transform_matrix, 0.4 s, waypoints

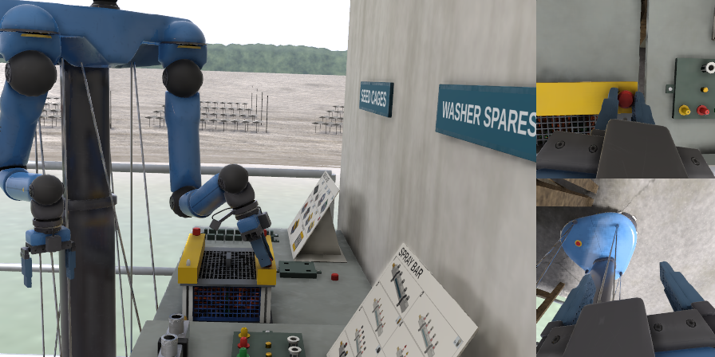R 166 -215 951, 0 0 -100, 0 -100 0, 94. L 480 223 1004, 29 27 -92, 67 -74 0, 23. Base. Camera 1552 -685 1459, -75 64 -17, 64 77 4
right matrix: 1.000 0.000 -0.002 0.166 0.000 -1.000 -0.001 -0.215 -0.002 0.001 -1.000 0.951; gripper: 0.094
left matrix: 0.679 0.673 0.294 0.480 0.615 -0.740 0.273 0.223 0.401 -0.004 -0.916 1.004; gripper: 0.023
base: 0.000 0.000 0.000

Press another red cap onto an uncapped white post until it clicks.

right matrix: 1.000 0.000 0.000 0.166 0.000 -1.000 -0.001 -0.215 0.000 0.001 -1.000 0.951
left matrix: 0.684 0.665 0.301 0.479 0.606 -0.747 0.273 0.222 0.406 -0.004 -0.914 1.005; gripper: 0.000
